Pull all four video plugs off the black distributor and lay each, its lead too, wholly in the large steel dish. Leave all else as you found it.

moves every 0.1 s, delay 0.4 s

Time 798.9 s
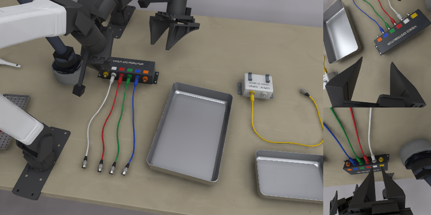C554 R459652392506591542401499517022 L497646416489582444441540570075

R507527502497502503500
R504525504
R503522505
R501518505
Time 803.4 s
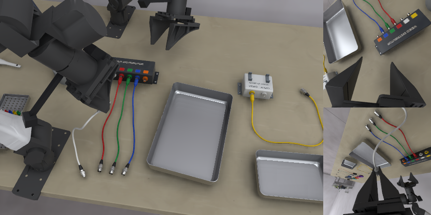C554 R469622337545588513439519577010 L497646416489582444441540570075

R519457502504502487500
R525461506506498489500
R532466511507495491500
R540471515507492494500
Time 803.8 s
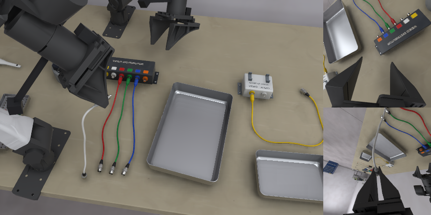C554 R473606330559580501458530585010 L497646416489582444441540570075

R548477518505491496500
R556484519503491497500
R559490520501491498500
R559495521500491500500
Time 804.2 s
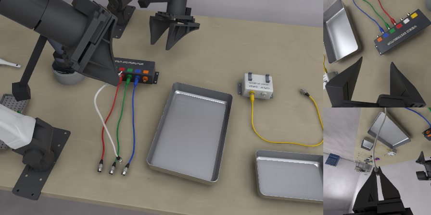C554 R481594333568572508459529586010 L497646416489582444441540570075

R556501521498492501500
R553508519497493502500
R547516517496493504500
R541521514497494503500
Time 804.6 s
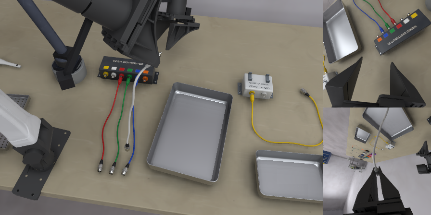C554 R499589339568571517451527583010 L497646416489582444441540570075

R533527511497495504500
R523531508496496505500
R516536508496496509500
R510542509495496513500
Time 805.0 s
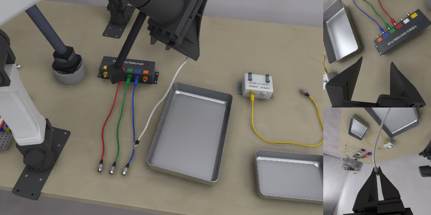C554 R516592345563575520443527578010 L497646416489582444441540570075

R506550513497496516500
R501556518500495515500
R499559524503494514500
R500560529505494512500
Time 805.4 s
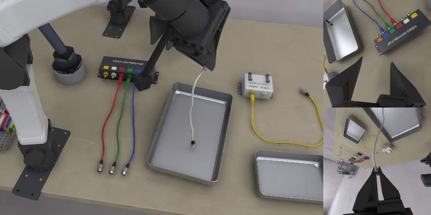C554 R523603348556580520437526574010 L497646416489582444441540570075

R502561533504495512500
R501562535503496511500
R502560537501496510500
R503560538500497510500
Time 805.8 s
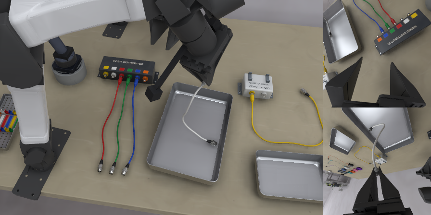C554 R524621354541588523430514570010 L497646417489582444441540570075

R503558536500497509500
R501558531500498508500
R498556523499498506500
R498551517499499504500
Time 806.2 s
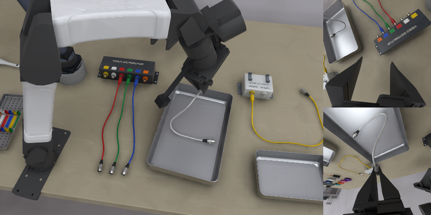C554 R525641366528592527425503566010 L497646416489582444441540570075

R498544512
R498534507
R498524503
R499514501
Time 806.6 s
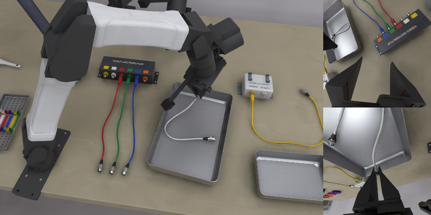C554 R525659375520594528424497565010 L497646416489582444441540570075

hold
hold
hold
R498505500500500501512
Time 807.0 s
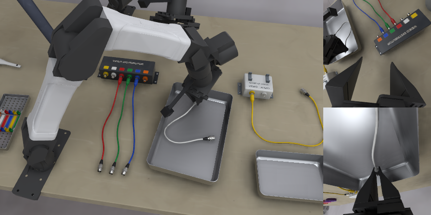C554 R525670378519594528423497564010 L497646416489582444441540570075

hold
hold
R497506501
R498500500
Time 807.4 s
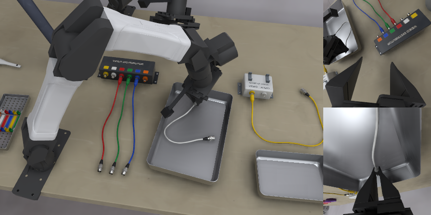C554 R525670378519594528424497564010 L497646416489582444441540570075

R498490500
R497475501
R497457501500500500500
R490447502501498499500
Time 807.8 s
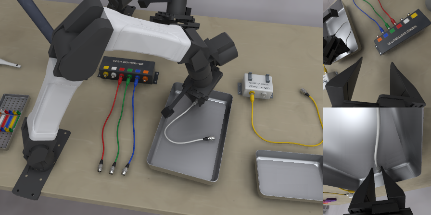C554 R526670378520594528424497564022 L497646416489582444441540570075

R477447503501495498500
R461459507502490498500
R447475511502486498500
R436490512501484500500
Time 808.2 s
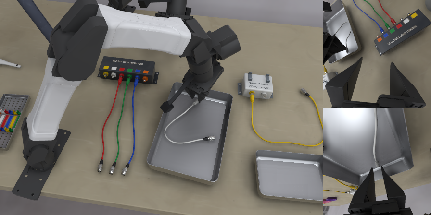C554 R524662377518595527423496564022 L497646416489582444441540570075

R432499512501483501500
R432502512501483501500
R432502512502483500500
R433502512502483499500
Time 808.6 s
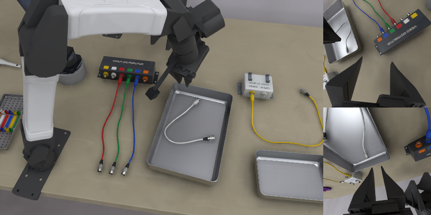C554 R511649380517593531416497555022 L497646416489582444441540570075

R436503511502483499500
R444508511501485500500
R455517513501489500500
R469523514500493500500
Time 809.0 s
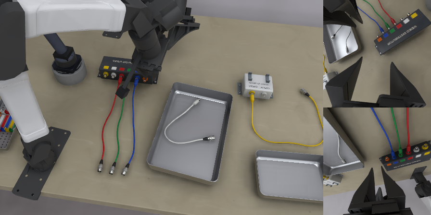C554 R489650385510593536407496537022 L497646416489582444441540570075

R483524512
R494517508
R498511505
R499506502
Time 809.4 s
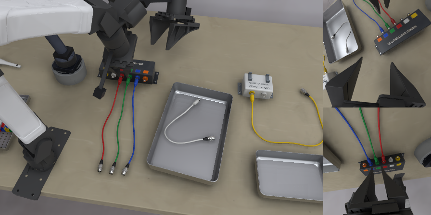C554 R471653389504592538402496521022 L497646416489582444441540570075

hold
hold
R499509502499500501500
R500515504
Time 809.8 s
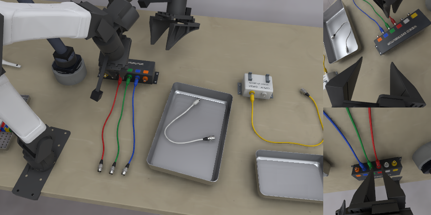C554 R468658392504592539402496519022 L497646416489582444441540570075

R500519505498501501500
R500519506
R500517507
R500515506
R500511503
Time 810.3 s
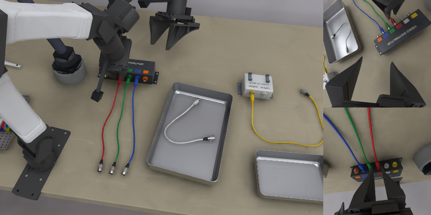C554 R468660393503592538402496519022 L497646416489582444441540570075

hold
hold
hold
R500502500500500500478
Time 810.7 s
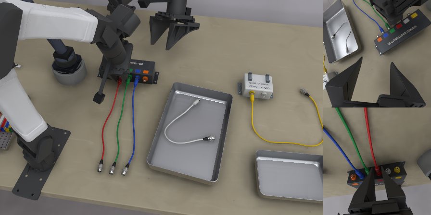C554 R468666395503593537402496520022 L497646416489582444441540570075

hold
hold
hold
R500503498499500500500
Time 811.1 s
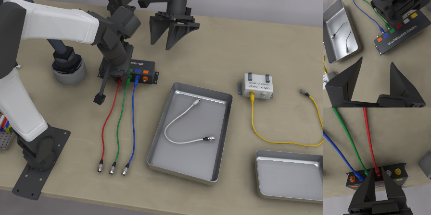C554 R468667395503593537402495519022 L497646416489582444441540570075

R498504495497500500500
R487508474488501504500
R470513437472504511500
R450512400455504519500
R431504365439504527500
R433497370443504527500
R451493414467503519500
R492474490507499502500
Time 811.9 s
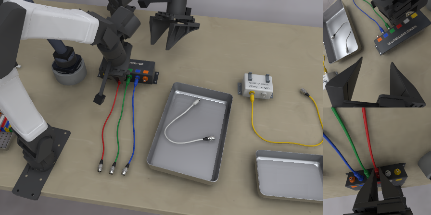C554 R469667394503593536402496520010 L497646416489582444441540570075

R527453530534496485500
R532448525534496483500
R522462513522497488500
R510483504
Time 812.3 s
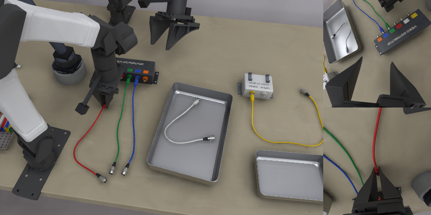C554 R457668370488599501404488527010 L497646416489582444441540570075

hold
hold
R502495492500504498500
R502490483499508497500
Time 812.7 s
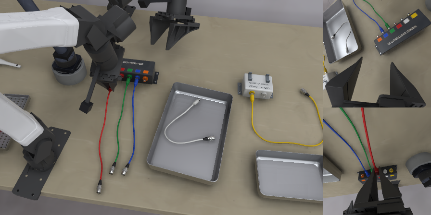C554 R465654378502594535402495520010 L497646417489582444441540570075

R503482470500511495500
R503475459500512495500
R503469449500513493500
R503465443500513492500
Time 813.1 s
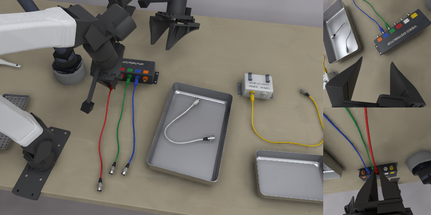C554 R465653377503593537402495520010 L497646416489582444441540570075

R503461442498513489500
R505458442496514488500
R504456446493515487500
R504456449490515487500
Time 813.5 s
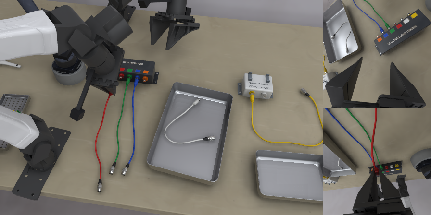C554 R467645365514592536406501533010 L497646416489582444441540570075

R503455455487515487500
R503455461485515488500
R504454469486514487500
R506453475488514486500
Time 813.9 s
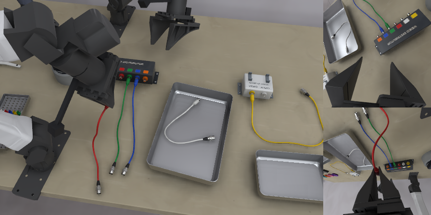C554 R469632346532590529414516548010 L497646416489582444441540570075

R510452485493512485500
R514452495499508485500
R519456501504505488500
R526459506508501490500
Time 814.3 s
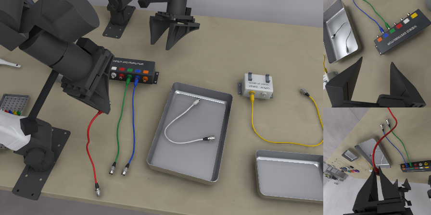C554 R471617333549587508427536558010 L497646416489582444441540570075

R534465510511499492500
R542471513512498495500
R549478516511498497500
R556484518510498499500
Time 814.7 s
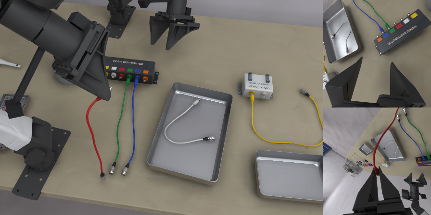C554 R476601330563577499441549564010 L497646416489582444441540570075

R561491519509499500500
R563495518508500500500
R561501517506501501500
R558507517505501502500
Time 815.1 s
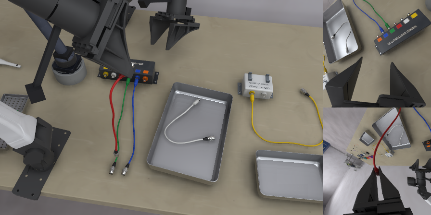C554 R488591334568573510443544570010 L497646416489582444441540570075

R553514516504501503500
R547521516503500504500
R537527514502500504500
R529533511501500504500
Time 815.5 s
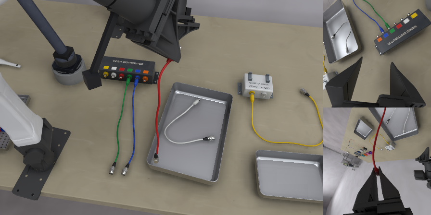C554 R508589341567572517442537573010 L497646416489582444441540570075

R521538510501499504500
R514544511501498506500
R507553516502496511500
R503559522502494517500
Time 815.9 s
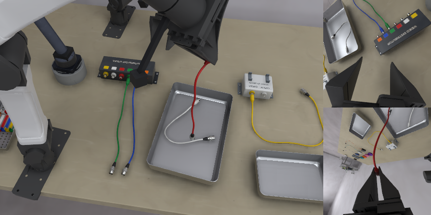C554 R524596345563576518441531575010 L497646416489582444441540570075

R499563528502493520500
R498565531502493521500
R496565533501494519500
R497565534501495515500
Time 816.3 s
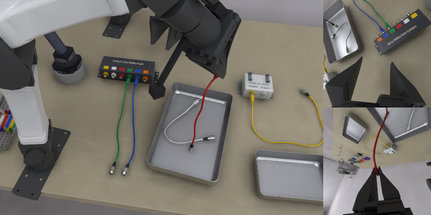C554 R529609349557579520438526574010 L497646416489582444441540570075

R499564537500496513500
R501563538500497511500
R501562535500497509500
R498561529500498508500
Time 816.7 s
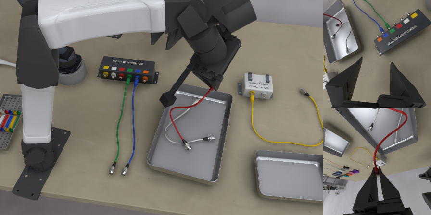C554 R529630358536589526428509569010 L497646417489582444441540570075

R498556521
R498550514499499504500
R498541508
R498532505
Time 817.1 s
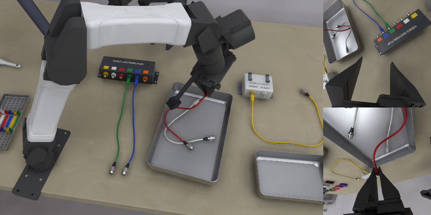C554 R530650370523593527425500566010 L497646416489582444441540570075

R497521502
hold
hold
hold
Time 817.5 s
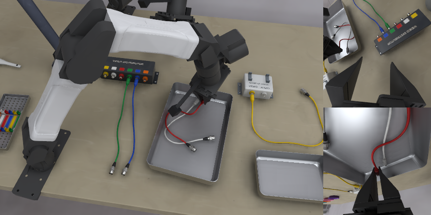C554 R530667376519594527424497565010 L497646416489582444441540570075

hold
hold
hold
hold
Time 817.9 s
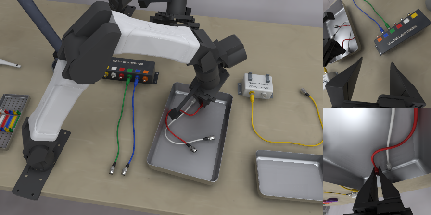C554 R530670376519594527424497564010 L497646416489582444441540570075

hold
hold
R497509500500500501512
hold
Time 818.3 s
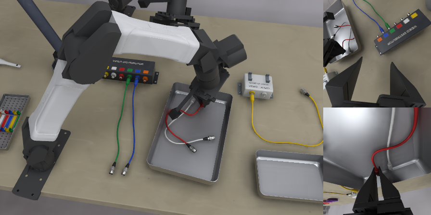C554 R530670376519594527424497564010 L497646416489582444441540570075

R496510502
hold
hold
R495503500
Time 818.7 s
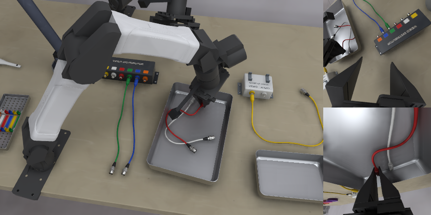C554 R530670376520594528424497565021 L497646416489582444441540570075

R496492500
R495475500
R496456501500500501500
R489447504501498499500
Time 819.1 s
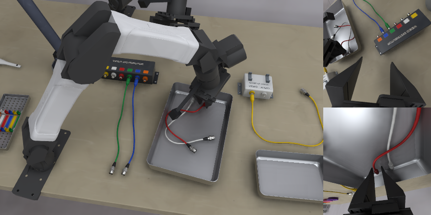C554 R530670376520594528424498564022 L497646416489582444441540570075

R478447505502495498500
R462460507502490498500
R450475511502486498500
R438489512501483500500
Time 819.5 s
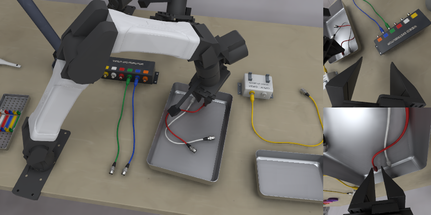C554 R529662376518595527424496564022 L497646416489582444441540570075

R434497513501483501500
R434499512502483501500
R434500511502483500500
R435501511502483500500
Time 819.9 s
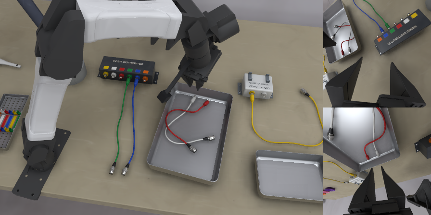C554 R519650378518594530418497557022 L497646416489582444441540570075

R437503512502482500500
R445509513501485500500
R457518515501489500500
R472524515
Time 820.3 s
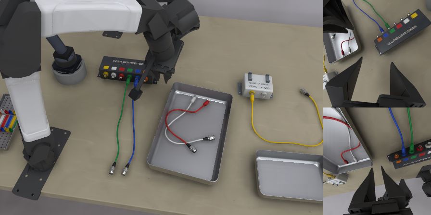C554 R497649382510593535408495539022 L497646416489582444441540570075

R484525512500497500500
R493517508500499499500
R498510505
hold
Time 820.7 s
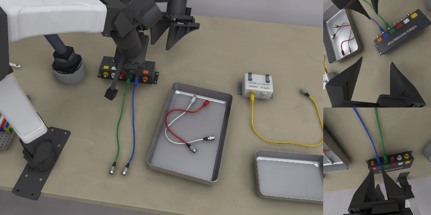C554 R477653388503592538402495521022 L497646416489582444441540570075

R499504500
hold
R498508501
R498514504498500501500
